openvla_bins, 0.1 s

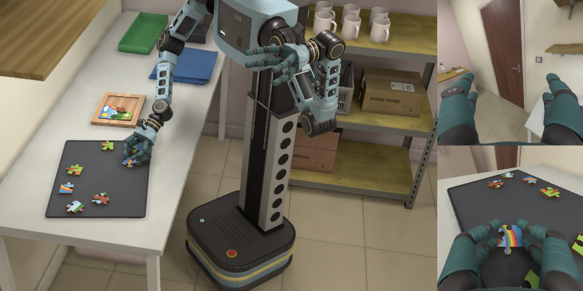R -326 45 2152, -51 81 -30, -83 -36 42, 21, tips 19 -20 129, 19 17 129, -19 27 131, -19 -28 131. L 116 -208 1530, -87 32 -37, -48 -45 75, 112, tips 19 66 131, 19 -66 131, -19 -66 131, -19 66 131. Base. Camera 1381, 4 -80 -60

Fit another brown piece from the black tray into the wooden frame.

127 122 126 128 127 127 56 128 120 131 128 142 133 128 142 133 128 115 133 128 128 128 128 128 128 255 128 128 128 128 128 128 128 128 128 128 128 128 128 128 128
